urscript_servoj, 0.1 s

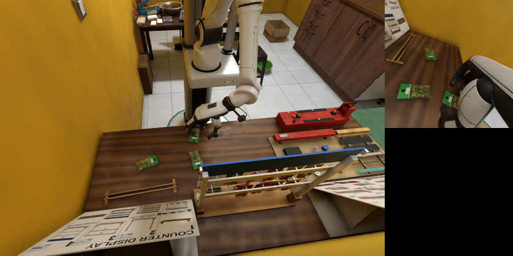R joints -12 27 129 140 -65 7, 482 -93 72, 19 -18 -97, -28 -95 12, 35, tips 22 28 162, 22 105 164, 9 62 106, -14 57 94, -30 55 84. Torso joints 573. Base. Camera 940 -200 743, -60 9 -79, 13 99 1
servoj([-0.2105, 0.4699, 2.2468, 2.4481, -1.1319, 0.1262])
rq_move(190)
set_thumb([0.022, 0.028, 0.162])
set_index([0.022, 0.105, 0.164])
set_middle([0.009, 0.062, 0.106])
set_ring([-0.014, 0.057, 0.094])
set_little([-0.030, 0.055, 0.084])
set_torso([0.573])
set_base([0.000, 0.000, 0.0000])

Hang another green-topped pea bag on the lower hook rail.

servoj([-0.1044, 0.4276, 2.2761, 2.6086, -1.0880, -0.2052])
set_middle([0.008, 0.062, 0.105])
